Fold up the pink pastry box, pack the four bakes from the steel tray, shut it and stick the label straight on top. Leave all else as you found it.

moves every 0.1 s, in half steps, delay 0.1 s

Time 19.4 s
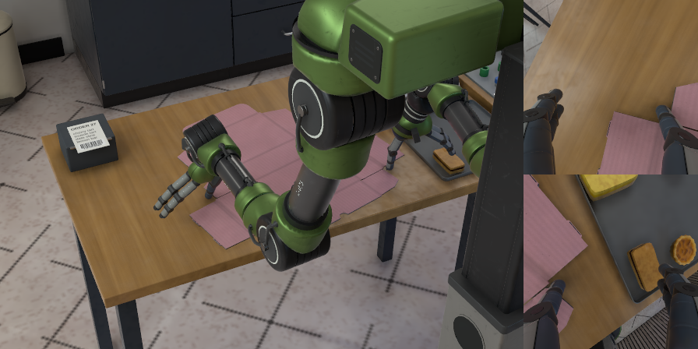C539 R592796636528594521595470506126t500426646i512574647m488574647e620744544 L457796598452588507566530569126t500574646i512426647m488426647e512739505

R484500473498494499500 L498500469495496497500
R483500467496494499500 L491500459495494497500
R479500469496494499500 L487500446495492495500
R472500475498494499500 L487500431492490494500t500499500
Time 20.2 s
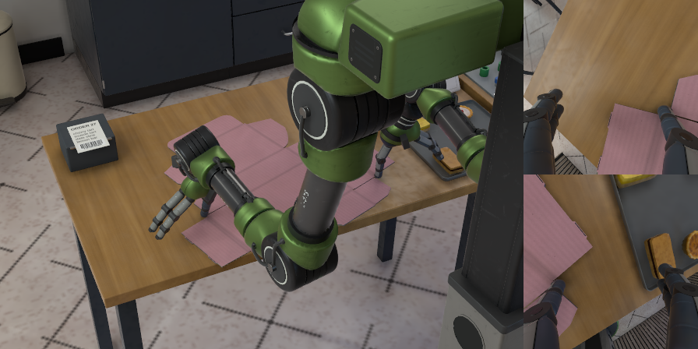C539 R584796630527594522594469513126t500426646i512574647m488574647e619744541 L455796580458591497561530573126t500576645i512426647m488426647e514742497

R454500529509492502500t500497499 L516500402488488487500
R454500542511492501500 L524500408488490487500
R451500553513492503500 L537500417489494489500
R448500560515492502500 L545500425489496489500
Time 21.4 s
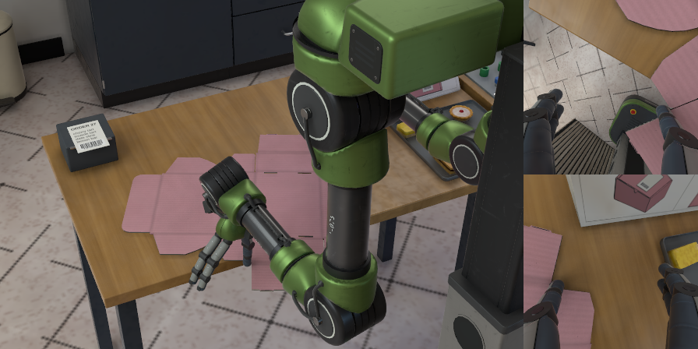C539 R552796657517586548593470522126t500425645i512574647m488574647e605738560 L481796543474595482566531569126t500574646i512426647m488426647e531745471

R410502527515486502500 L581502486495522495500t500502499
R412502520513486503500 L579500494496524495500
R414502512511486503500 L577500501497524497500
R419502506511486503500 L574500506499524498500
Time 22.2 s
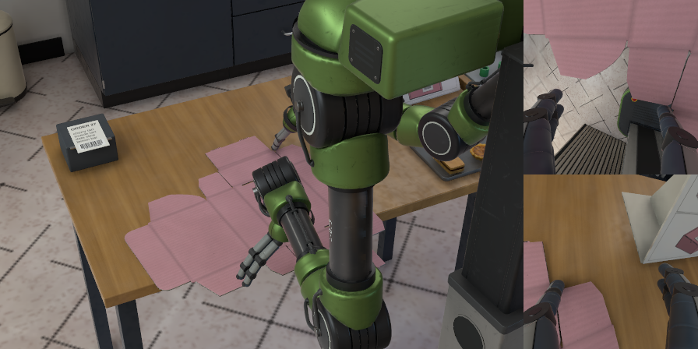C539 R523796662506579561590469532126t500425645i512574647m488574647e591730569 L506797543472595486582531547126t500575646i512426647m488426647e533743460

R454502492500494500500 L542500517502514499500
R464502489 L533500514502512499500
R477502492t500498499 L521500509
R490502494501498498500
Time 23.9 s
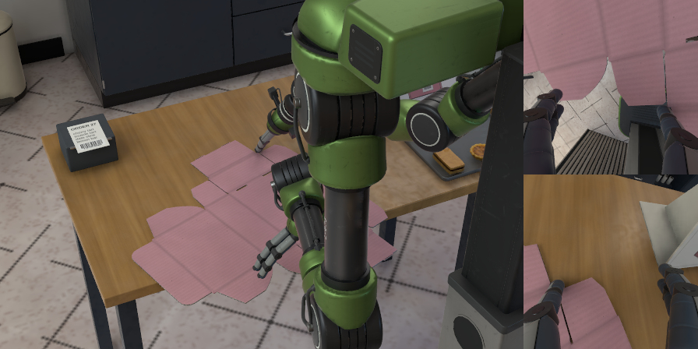C539 R514796661503579562589470535126t500425646i512574647m488574647e585726571 L514797547471595490587531539126t500575645i512426647m488426647e530744461

R503488520 L502486477
R503476524 L501474475
R501462518t500501500 L501464481
R502448508 L501450489
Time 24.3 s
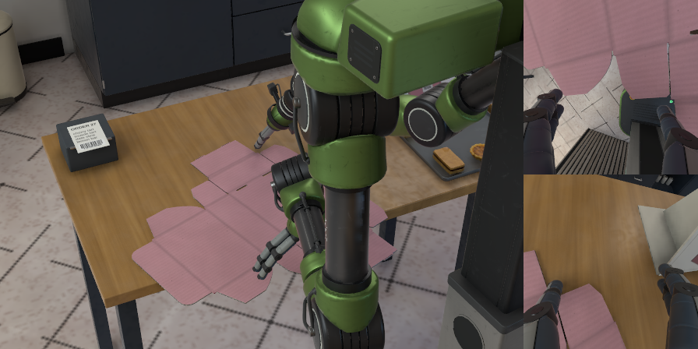C539 R514794664503579561588469535126t500423645i512574647m488574647e584724573 L514794544471595490587531539126t500575645i512426647m488426647e531743458

R508440500498502501500t500502501 L498442494
R535448484493506498500 L484448500501494502500
R570462468489510497500 L462460506502488501500
R612476446481516493500 L435474514503480503500
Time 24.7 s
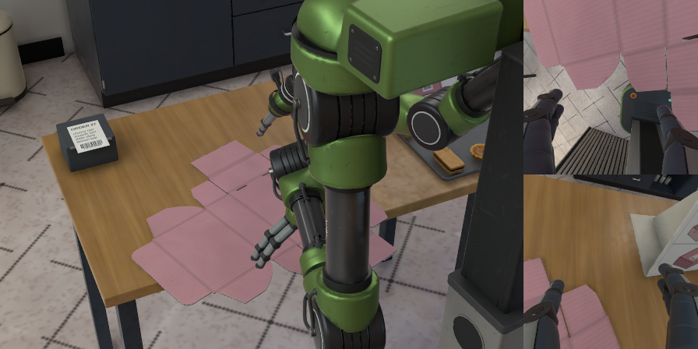C539 R517785663505580560589469534126t500425646i512574647m488574647e586726572 L512785543471595490586531541126t500575645i512426647m488426647e531743459

R641482431475522492500 L416482519503476503500
R660486420471526492500 L403486525504472505500
R667488416470528490500 L398488529506472507500
R668492411470528490500 L395490534506472507500
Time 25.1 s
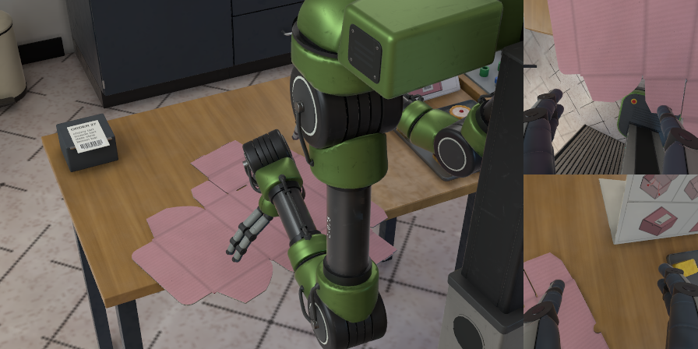C539 R544782650516588545592470526126t500425646i512574647m488574647e602737560 L496782548471595487577531555126t500575645i512426647m488426647e531744468

R666492412470526490500 L392492538506472507500
R663494407471524492500 L387492548506472507500
R656494404473522491500 L386492561508476508500
R623498399479512493500 L396494587508486508500
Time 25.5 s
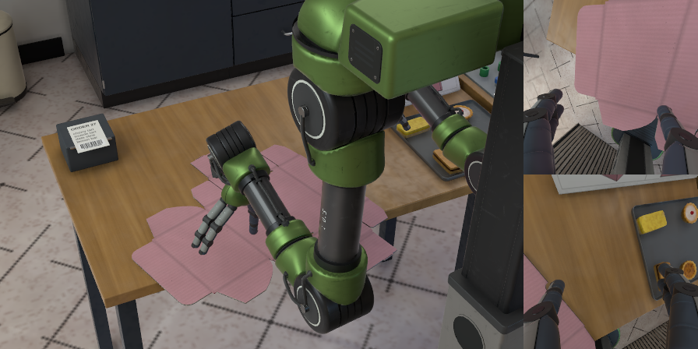C539 R569781636524593529593470519126t500425646i512574647m488574647e611741551 L479781554470594486568531567126t500575645i512426647m488426647e527745477

R581498396486502496500 L416498615511496509500
R521502384491486498500 L450500647514508513500
R474504377495474497500 L485504668517516516500
R436508368495464497500 L515506679519522517500
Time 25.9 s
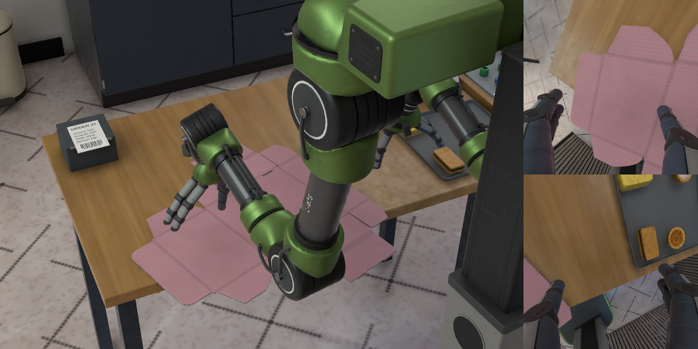C539 R581781618525594522593470522126t500425646i512574647m488574647e620744537 L465781575466593491564531570126t500575645i512426647m488426647e517743493

R419508367497460497500 L534508681521524517500
R407510368496458499500 L545508683521526517500
R401510368496456499500 L551508681521526517500
R397512369496454499500 L557510679522528519500
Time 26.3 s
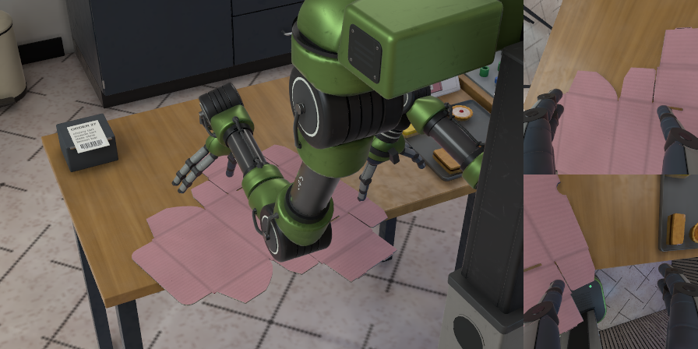C539 R567782596522594526584468543126t500425646i512574647m488574647e626745528 L469783606456590506570530564126t500575645i512426647m488426647e513738509

R393512370496454499500 L558512677524528518500
R392514373496454499500 L561516674523528516500
R396518380496458501500 L559518664521526515500
R420522408496468501500 L549520621516520512500
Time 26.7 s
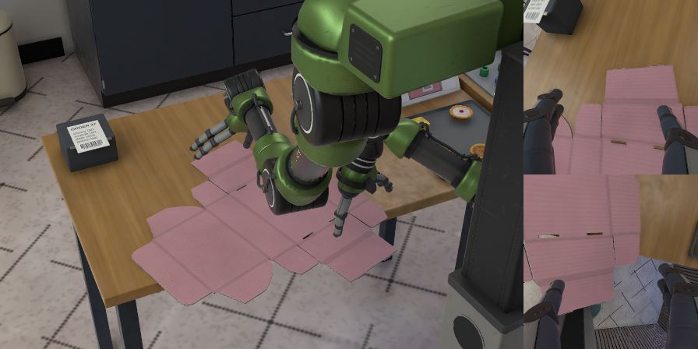C539 R549784574516594530569468565126t500425646i512574647m488574647e627745528 L478785637449583523576531557126t500575645i512426647m488426647e514728528

R450526441496480501500 L533524574510514507500
R476528474 L519528530
R490532488 L509532510504504501500
R499536496 L504532501
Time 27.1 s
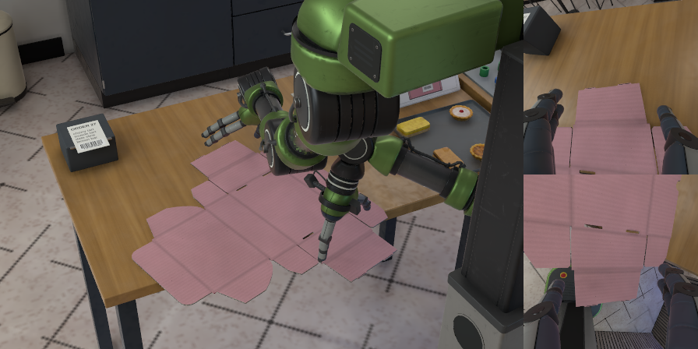C539 R540789564513595530561469573126t500425646i512574647m488574647e624745530 L483789651448579531579531553126t500575645i512426647m488426647e515717541

R501538498 L503534497
R502536499 L503528497
R502530499 L501524498
R500520500
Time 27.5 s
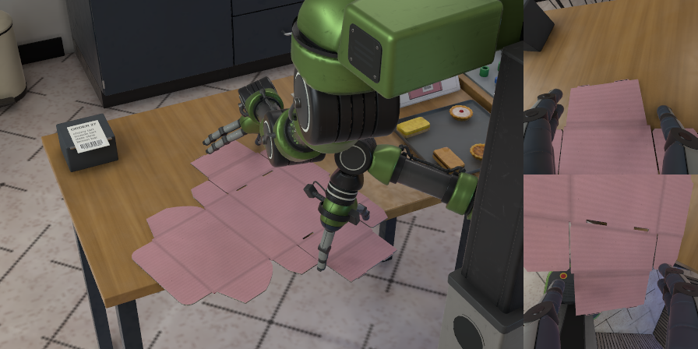C539 R540795564512595530561469573126t500425646i512574647m488574647e624745530 L483795651448579532579531553126t500575645i512426647m488426647e514714544

L501506496
R499502498
hold
hold
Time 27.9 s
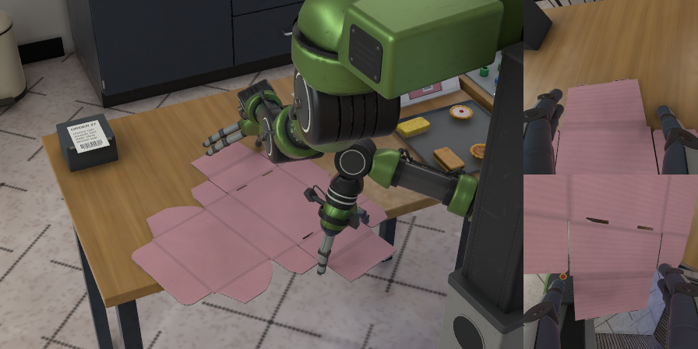C539 R540797564512595530561469573126t500425646i512574647m488574647e624745530 L483796651448579533579530553126t500575645i512426647m488426647e514713545

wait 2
R500498500
hold
Lt500499500
R500500500
hold
Lt500500501
hold
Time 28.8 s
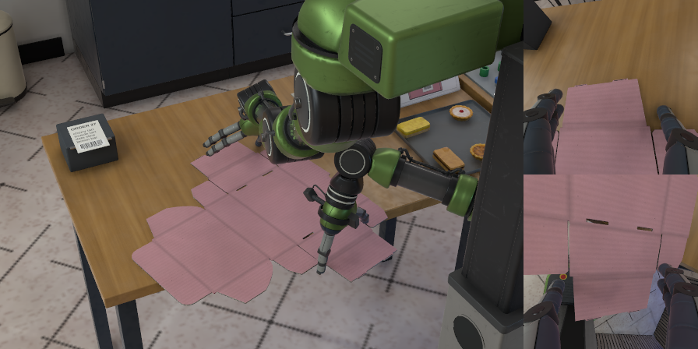C539 R540797565512595530561469573126t500425646i512574647m488574647e624745530 L483796651448579533579530553126t500575645i512426647m488426647e514713545

R499498504 L501502489
R501498512500502500500 L501502481
R503498518500504500500 L501502475
R507498517500506500500 L498502471t500499500
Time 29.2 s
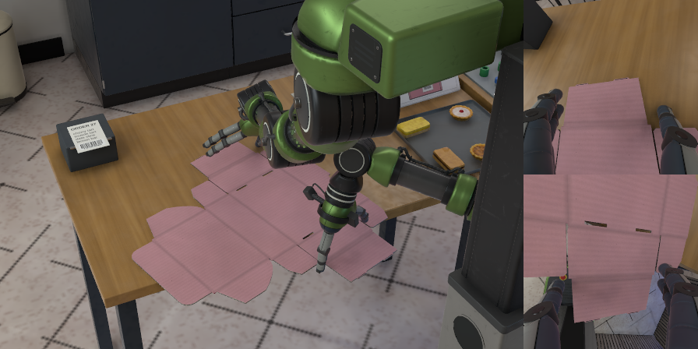C539 R540797566512595529561469573126t500425646i512574647m488574647e624745530 L483796650448579533579530553126t500576646i512426647m488426647e514715543

R514498513500506500500 L492502471
R526500509500506500500 L484502471497498503500
R540500508499506498500 L473502470499494502500t500498500
R550500509499508496500 L462502469498492501500
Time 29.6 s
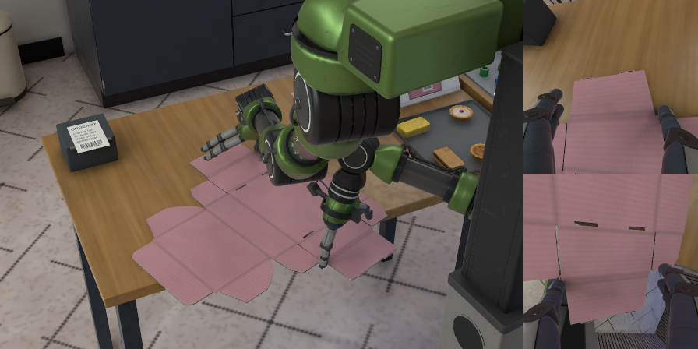C539 R543797568513595529564470571126t500425646i512574647m488574647e625745529 L481796646448579533579530553126t500576645i512426647m488426647e514720538

R560500514496512495500 L452502462498492501500
R566500521496514495500 L444502457498490501500
R571498530497518497500 L440502448499490502500t500498501
R576498535497522497500 L436502443499488502500
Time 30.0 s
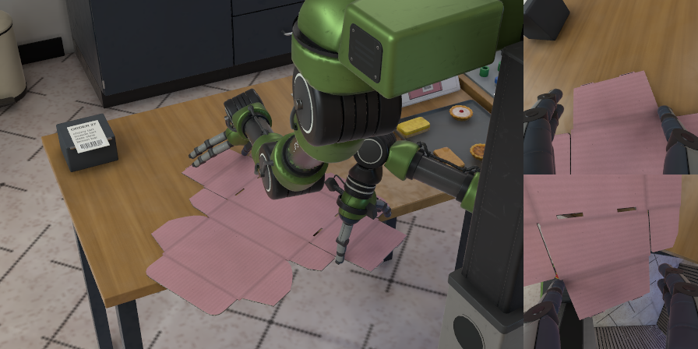C539 R553797571517595526568470567126t500425646i512574647m488574647e630745527 L473796640447579530576530557126t500576645i512426647m488426647e512724533

R578498542497526497500 L436502435496488501500
R576500547499528496500 L437502430494486500500t500497502
R573500554499528496500 L439502424493486498500
R570500557501530498500 L442502419491484496500
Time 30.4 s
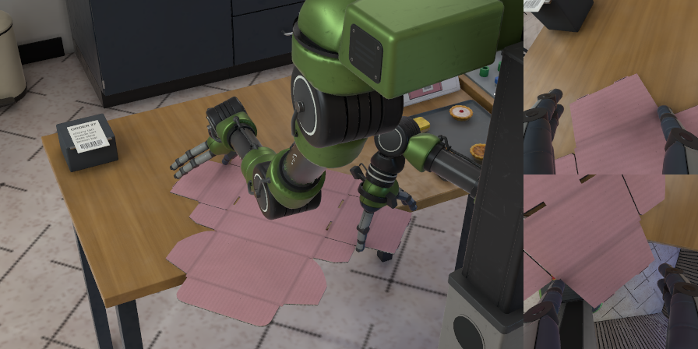C539 R566797579522595521577470557126t500425646i512574647m488574647e633744522 L463796630445580525572530562126t500575645i512426647m488426647e510728526

R563498561502530499500 L448502413490484494500
R557498563502530499500 L454502409490484494500
R547496566504528499500 L462502409490484493500
R540494568504524499500 L469502411490486493500t500499500
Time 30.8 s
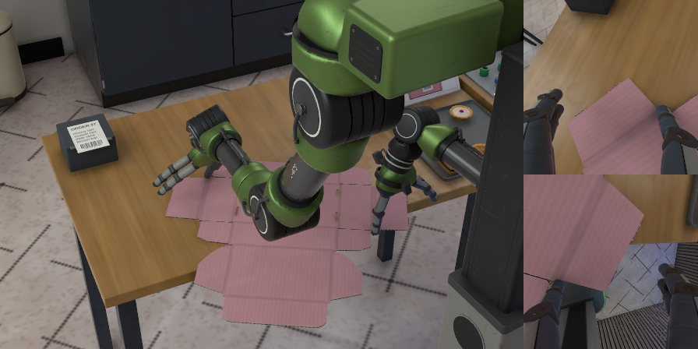C539 R577797589525595516586470542126t500425646i512574647m488574647e632744520 L454796616447583517568530567126t500574646i512426647m488426647e509733518

R531492566504522501500 L476502413488486493500
R526494561504518501500 L483502418490488493500
R518494557506516500500 L491502424490488493500
R512498551506512500500 L493502431490490494500
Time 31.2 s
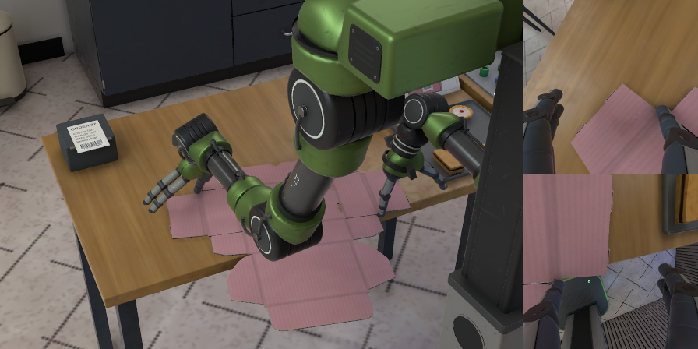C539 R582796601527595515590470530126t500425646i512574647m488574647e628745523 L450796602450586509564530571126t500574646i512426647m488426647e509737510

R506498544504508501500 L498502442491492496500t500499500
R505500534504506501500 L500502454493494496500t500500499
R502500522 L500502471t500499500
R503500510502502499500 L501502483t500500501
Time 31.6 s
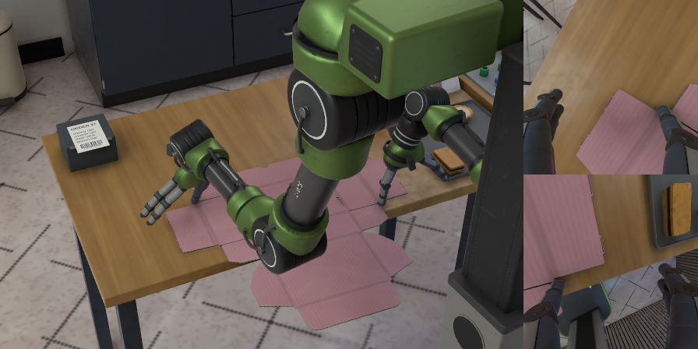C539 R584796608527595516592469525126t500425646i512574647m488574647e625745527 L450796593453588504562530573126t500575645i512426647m488426647e510739504

Lt500500501
hold
hold
R511492495 L489496499
R521484492 L480488503
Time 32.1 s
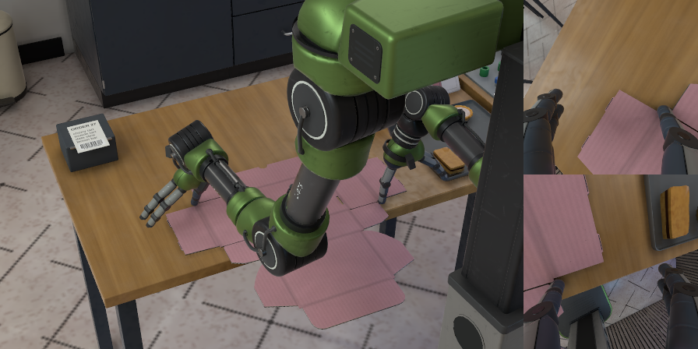C539 R584796609527595516592469524126t500425646i512574647m488574647e625745528 L450796592453588504561530573126t500576645i512426647m488426647e511739503

R524472489 L476474505
R518462491 L485460504
R509450495 L492446502
R503444497 L502442499
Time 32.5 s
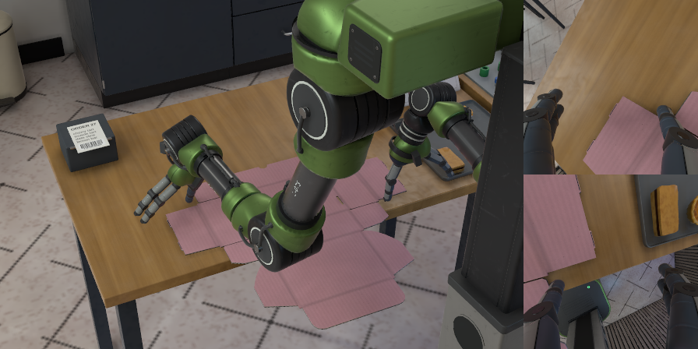C539 R587791608527595516592469524126t500425646i512574647m488574647e626745526 L446792593453588503562531573126t500575646i512426647m488426647e509738505

R498458494 L522458506499504496500
R493480490502500499500 L550480515497508488500
R485498477502500501500 L594502530494518479500
R477506469505500503500 L632510540492526471500
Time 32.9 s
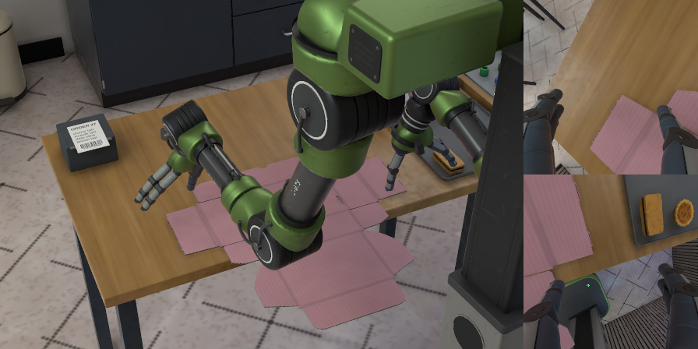C539 R587785607527595516592469524126t500425646i512574647m488574647e626745527 L449785594455589503564530571126t500575646i512426647m488426647e509738506

R470508459507500504500 L661516548490532465500
R464510454507500504500 L673516553489532461500
R460512447509498504500 L675520555489534460500
R454512440509498504500 L673522555489534460500
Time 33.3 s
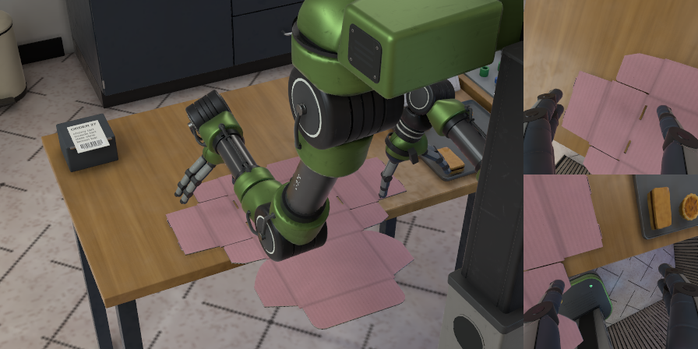C539 R582786601526594520592470523126t500425646i512574647m488574647e629744522 L474788601472596504579520558126t500575646i512426647m488426647e512737511

R448514434510498506500 L660526551490530463500
R444514426510498507500 L641526544491526467500
R441516423512498507500 L597528529495518476500
R441516423512498507500 L556528515
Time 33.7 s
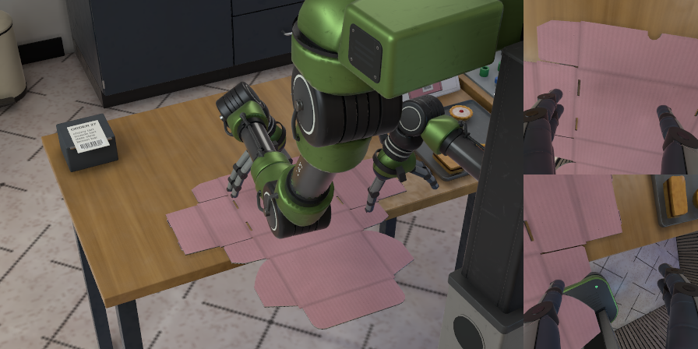C539 R573788591524594526593470522126t500425646i512574647m488574647e635743518 L502792611494600501591505542126t500575646i512426647m488426647e514733520

R442516425512500507500 L522530504500504494500
R442516427510498507500 L506532500
R448514432510498507500 L499534498
R452514439510498506500 L499534498
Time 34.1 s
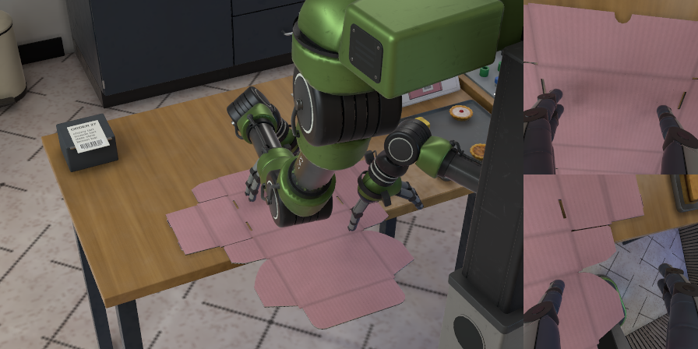C539 R563791578520592533594472521126t500425646i512574647m488574647e642743519 L510798613500600500593500537126t500575646i512426647m488426647e515731523

R461510449508500506500 L499532498
R468508459505500505500 L501528498
R480506474 L501528498
hold
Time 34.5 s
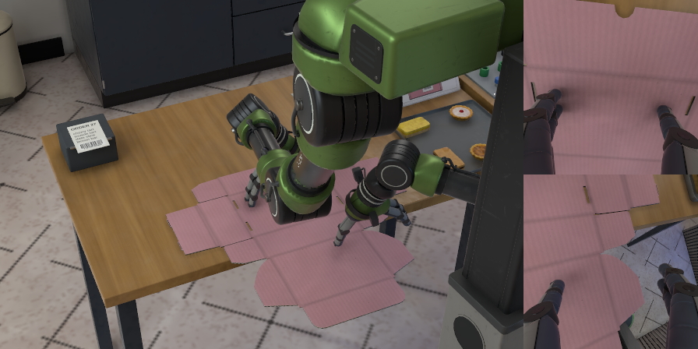C539 R556793569517591538595474520126t500425646i512574647m488574647e644742523 L510801613500600500593500537126t500575646i512425646m488425646e515730524

R496502499 Li500502501m500502501
Li500503501m500503501
hold
Li500504502m500504502
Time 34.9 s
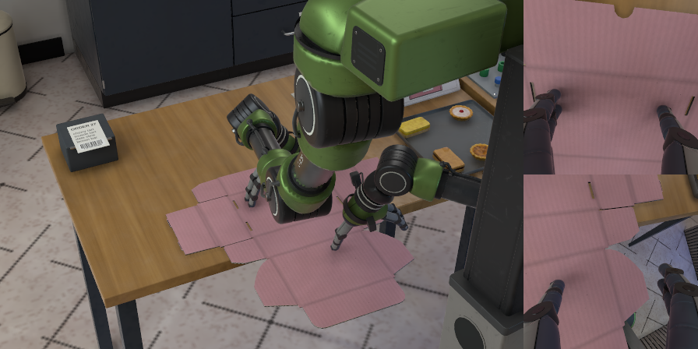C539 R554794567517591538595474520126t500425646i512574647m488574647e644743523 L510801613500600500593500537126t500575646i512424646m488424646e515730525

Lt500500499
R499500504 L499526496m500505502
R498500507 Li500505502m500505502
hold
L499526496t500500501m500506503
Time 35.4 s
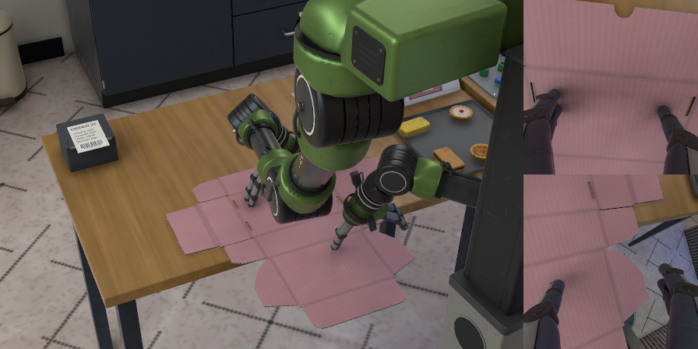C539 R555794567517591538595474520126t500425646i512574647m488574647e643743523 L510801613499600500593500537126t500575645i512424646m488424646e515730525

Li500506502
R499502502
hold
R502512499504498501500 Li500506503m500506503
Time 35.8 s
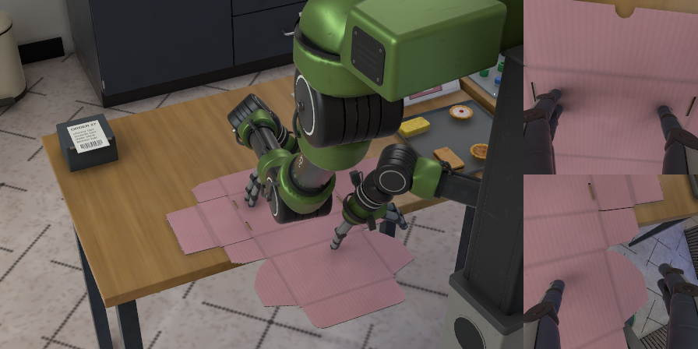C539 R554794568517591538595474520126t500425646i512574647m488574647e643743523 L509801613499600500593500537126t500576645i512425646m488425646e515730525

R506530492511496501500 Lt500499501
R509552487518494503500
R506566490520494505500 Lm500507502
R502570499522494504500
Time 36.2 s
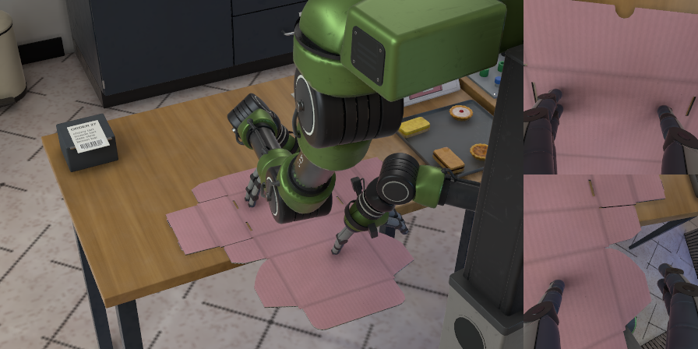C539 R555797567515589543595474520126t500425646i512574647m488574647e646742524 L509801613499600500593500537126t500576646i512425647m488425647e515730525

R497570513521494502500 Lt500498500
R493562527521494502500t500501500 Li500506502m500507502
R488552539523494502500
R482538547523494502500
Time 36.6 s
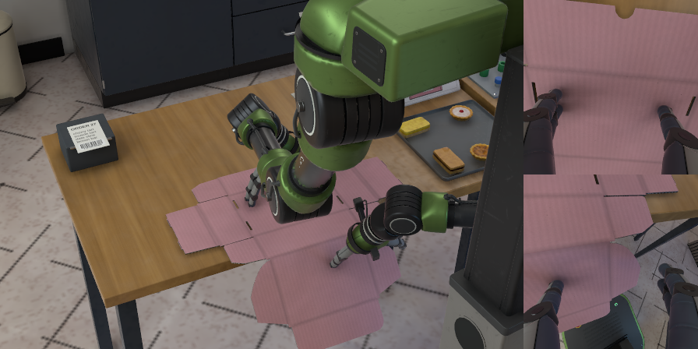C539 R555808567510583555595475520126t500424645i512574647m488574647e649741525 L509801613499600500593501537126t500576645i512425647m488425646e515730525

R480524553521494500500 Lm500508503
R480508553515496502500t500502501
R481496551511498501500t500502501 Lt500497502
R484482540 Li500507502m500508503
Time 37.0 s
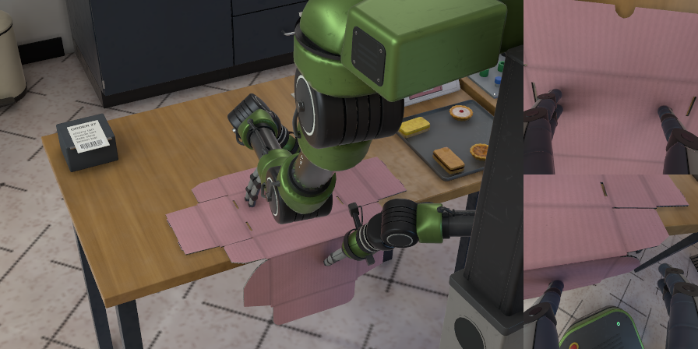C539 R552812575506576565594475521126t500424645i512574647m488574647e646742525 L509801613499600500593501537126t500576645i512425646m488425646e515730525

R489470526t500503501
R494458514 Lm500508503
R498452507
R499448502498502501500
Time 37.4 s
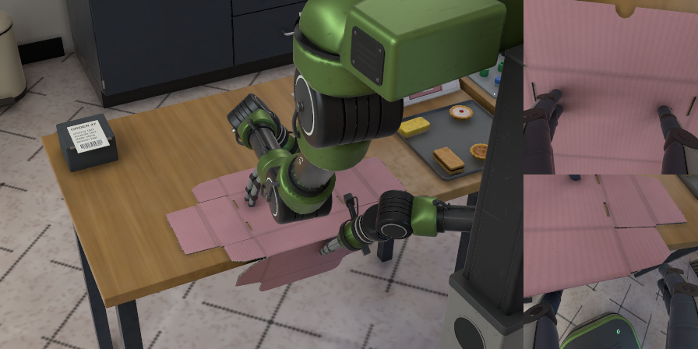C539 R550809580506574566594474521126t500425645i512574647m488574647e644743524 L509801613499600500593500538126t500576645i512426646m488425646e515730525

R498446501496504501500 Li500507503
R497446503492504500500 Lt500496502m500509504
R493444506490506501500
R491442513488506501500
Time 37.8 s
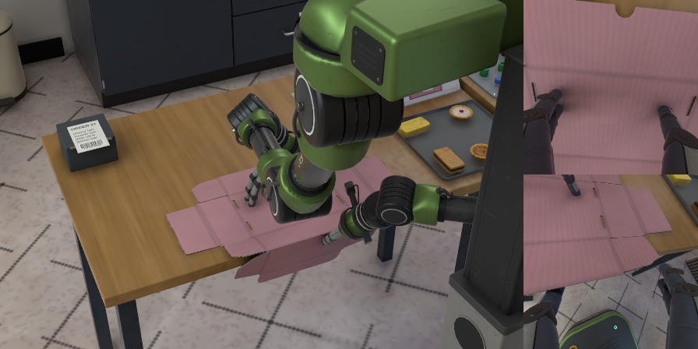C539 R551801579508576565594473521126t500426646i512574647m488574647e645742524 L509801613499600500593500538126t500576645i512426646m488426646e515730525

R488440518486506502500 Lm500509503
R487442527486508502500t500499500
R484446533485508500500t500498500
R479452543485510500500 Lt500495502
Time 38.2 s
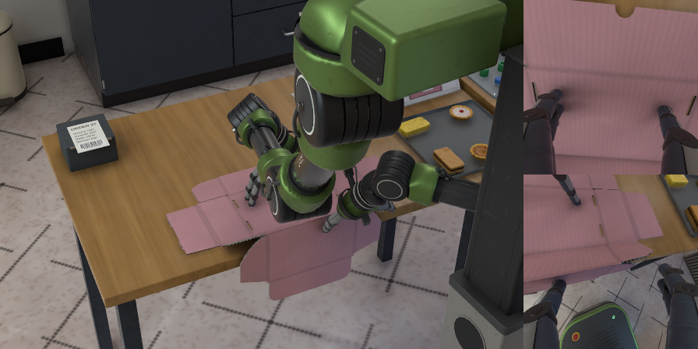C539 R550792581510581558594473522126t500427646i512574647m488574647e642743523 L509801614499600501592501538126t500576645i512426647m488426647e515730525

R476458555483510499500t500497499
R472466564483510499500 Lt500495501
R471480568t500496498
R473494566493508498500t500496498
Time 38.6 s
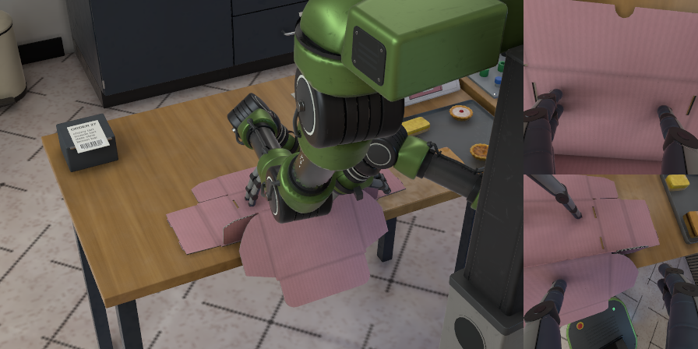C539 R547784588512586549594474522126t500427647i512574647m488574647e632744525 L509801614499600501592500538126t500576645i512426647m488426646e515730525

R476502561t500496498 Lt500495502
R478508554
R482516547 Lt500494503
R487518535501502498500
